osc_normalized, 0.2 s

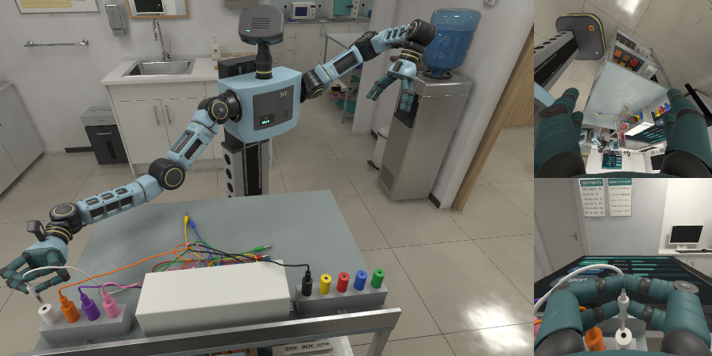R 388 -867 190, 88 -47 0, -47 -88 0, 0, tips 19 -4 107, 19 5 108, -19 11 107, -19 -11 107. L 452 226 366, -1 -40 -91, 100 -3 0, 112, tips 19 66 131, 19 -66 131, -19 -66 131, -19 66 131. Base. Camera 991 -684 734, -66 49 -57, 60 80 -1

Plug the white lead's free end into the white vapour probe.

[0.016, -0.006, -0.027, 0.001, 0.041, 0.000, 1.00, 0.000, 0.000, 0.000, 0.000, 0.000, 0.000, 0.000, 0.000, 0.000, 0.000, 0.000, 0.000, 0.000, 0.000, 0.000, 0.000, 0.000, 0.000, -1.00, 0.000, 0.000, 0.000, 0.000, 0.000, 0.000, 0.000, 0.000, 0.000, 0.000, 0.000, 0.000, 0.000, 0.000, 0.000]
